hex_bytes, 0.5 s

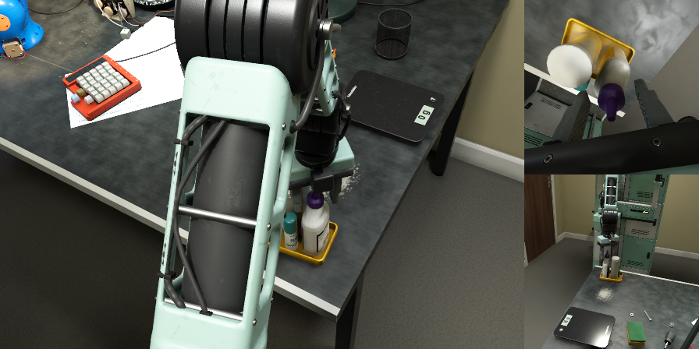R 32 741 537, 0 100 0, 97 0 23, 55. Camera 885, -6 78 63, 100 8 0

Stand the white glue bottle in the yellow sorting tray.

7FD7FD73B800800800804
